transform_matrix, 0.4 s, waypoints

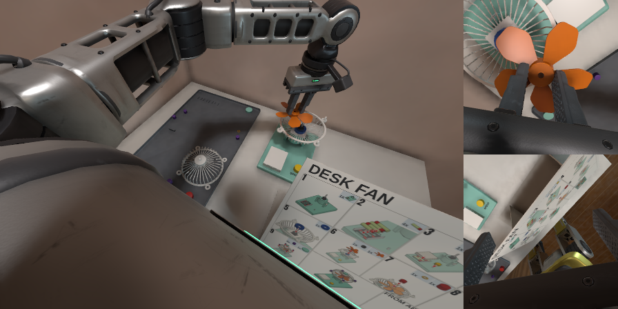R 325 -270 456, 0 0 -100, -58 -82 0, 110. L 515 69 191, -1 1 -100, -66 75 1, 27. Base. Head 32 57. Camera 99 37 511, 46 29 -84, 53 -85 0
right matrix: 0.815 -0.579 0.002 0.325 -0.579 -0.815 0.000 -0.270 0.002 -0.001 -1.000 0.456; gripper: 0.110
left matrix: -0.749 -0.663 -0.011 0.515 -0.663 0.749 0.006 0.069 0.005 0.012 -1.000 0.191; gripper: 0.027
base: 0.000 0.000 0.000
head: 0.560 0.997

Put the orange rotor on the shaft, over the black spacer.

right matrix: 0.815 -0.579 0.002 0.325 -0.579 -0.815 0.001 -0.270 0.001 -0.002 -1.000 0.456
left matrix: -0.770 -0.638 0.003 0.549 -0.638 0.770 0.004 0.029 -0.005 0.001 -1.000 0.179; gripper: 0.000
